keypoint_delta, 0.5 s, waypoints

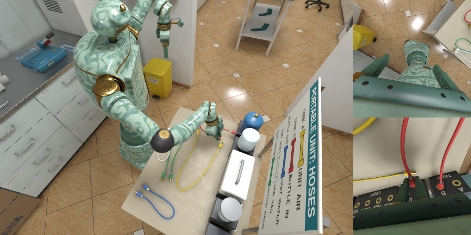R 197 831 459, 36 91 -20, 50 0 87, 15. L -77 561 880, 0 100 0, -1 0 -100, 110. Base. Camera 898, -3 81 58, 100 4 0

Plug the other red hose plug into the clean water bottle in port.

R534510486513500520495500496 L500500501 B500500500
